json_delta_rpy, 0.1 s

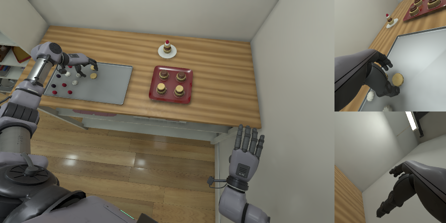R 416 -173 1003, 90 -3 -43, 42 30 86, 96, tips 15 -12 123, 26 105 124, 5 106 125, -16 106 122, -40 102 103. L 454 663 851, 0 0 -100, -94 34 0, 58, tips 15 -10 124, 24 -84 125, 5 -83 125, -11 -40 66, -27 -38 59. Base. Camera 210 26 1524, 32 17 -93, 46 -89 0

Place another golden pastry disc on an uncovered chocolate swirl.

{"left": {"position": {"x": 0.4, "y": -0.4, "z": -7.0}, "grip": 0.58, "thumb": {"thumb_x": -0.1, "thumb_y": -1.9, "thumb_z": 0.0}, "index": {"index_x": -0.3, "index_y": 2.1, "index_z": 0.0}, "middle": {"middle_x": 0.0, "middle_y": 2.1, "middle_z": 0.0}}}
